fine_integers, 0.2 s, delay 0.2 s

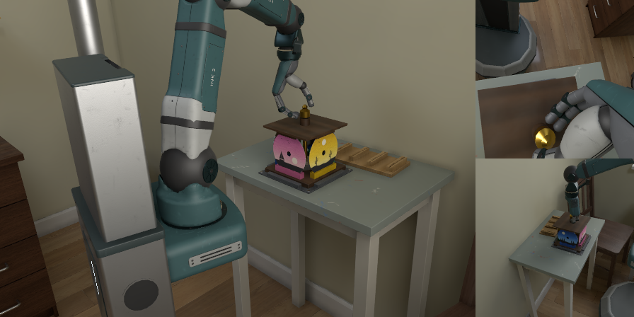R 468 197 192, 47 -38 -80, -61 51 -60, 35, tips 15 22 124, 24 72 125, 6 72 125. Base. Camera -214 -798 565, 40 83 -39, 89 -46 -6
46808,19678,19214,-11617,24841,-8305,3527,1530,2170,12445,2379,7199,12500,645,7195,12503,0,0,0

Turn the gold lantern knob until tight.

46671,19207,19173,-18859,18001,-6025,2667,1529,2670,12445,2379,6799,12500,645,6695,12503,-9,1,1
